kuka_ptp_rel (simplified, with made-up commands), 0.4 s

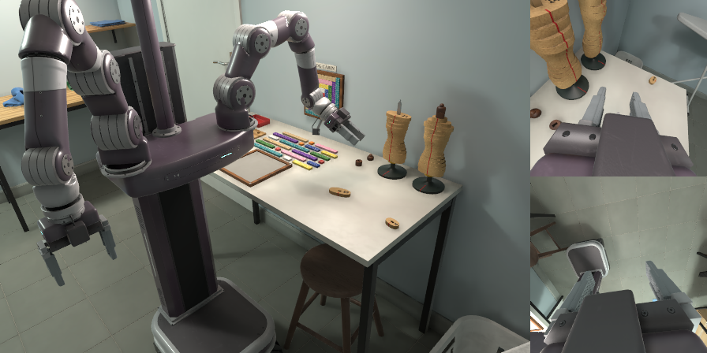R joints 41 17 12 119 0 32 -41, 306 -400 1006, 0 0 -100, 0 -100 0, 94. L joints 86 31 39 98 -83 -55 19, 265 556 944, 82 16 -55, 24 -97 8, 45. Torso joints 743. Base. Camera 1003 -499 1514, -67 56 -49, 67 74 -6

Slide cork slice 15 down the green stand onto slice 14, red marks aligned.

L: PTP_REL {A1 -7.47, A2 0.45, A3 13.04, A4 1.54, A5 23.20, A6 4.53, A7 -20.08}
